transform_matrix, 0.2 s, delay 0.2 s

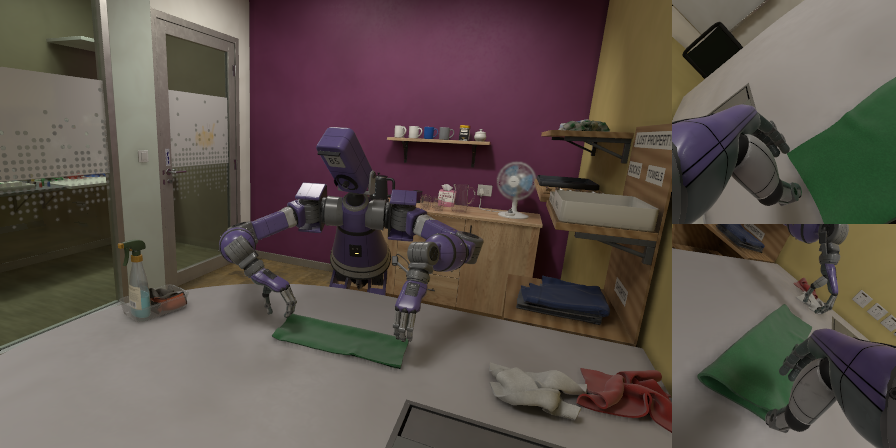R 591 -149 73, 1 12 -99, 8 99 12, 48, tips 15 15 124, 21 79 126, 4 79 125, -12 79 122. L 644 226 87, -6 1 -100, -97 24 6, 43, tips 15 -18 124, 21 -74 125, 4 -79 126, -13 -76 121. Base. Camera 1693 223 617, -96 -18 -22, -19 98 4
right matrix: -0.996 0.083 0.012 0.591 0.084 0.989 0.121 -0.149 -0.002 0.121 -0.993 0.073; gripper: 0.048; thumb: 0.015 0.015 0.124; index: 0.021 0.079 0.126; middle: 0.004 0.079 0.125; ring: -0.012 0.079 0.122
left matrix: -0.239 -0.969 -0.055 0.644 -0.971 0.239 0.008 0.226 0.006 0.055 -0.998 0.087; gripper: 0.043; thumb: 0.015 -0.018 0.124; index: 0.021 -0.074 0.125; middle: 0.004 -0.079 0.126; ring: -0.013 -0.076 0.121
base: 0.000 0.000 0.000

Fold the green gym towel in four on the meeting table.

right matrix: -0.998 0.060 0.007 0.579 0.060 0.993 0.105 -0.101 -0.001 0.105 -0.994 0.074; gripper: 0.061; thumb: 0.015 0.007 0.124; index: 0.021 0.087 0.126; middle: 0.004 0.087 0.125; ring: -0.012 0.087 0.122
left matrix: -0.358 -0.934 -0.015 0.636 -0.934 0.358 -0.009 0.241 0.014 0.011 -1.000 0.109; gripper: 0.044; index: 0.021 -0.076 0.125; middle: 0.004 -0.077 0.126
